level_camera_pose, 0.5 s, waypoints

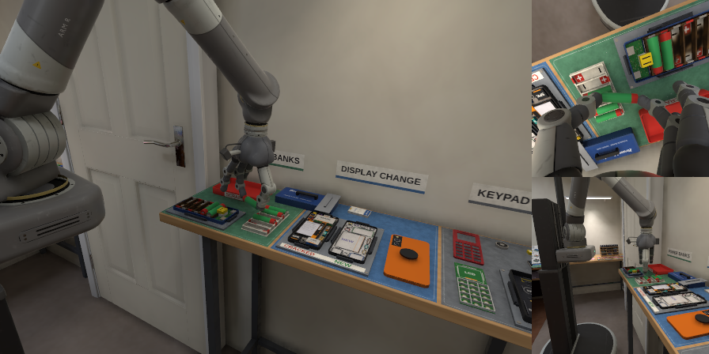R -32 339 758, -5 100 4, -62 -7 78, 59, tips 0 -43 175, 30 95 176, 0 40 178, -30 105 172. Base. Camera 406, 1 35 94, 100 -2 0
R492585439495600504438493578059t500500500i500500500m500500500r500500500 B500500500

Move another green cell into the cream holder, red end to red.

R504589437493600504412492547044t500517497m500472492r500504497 B501500500
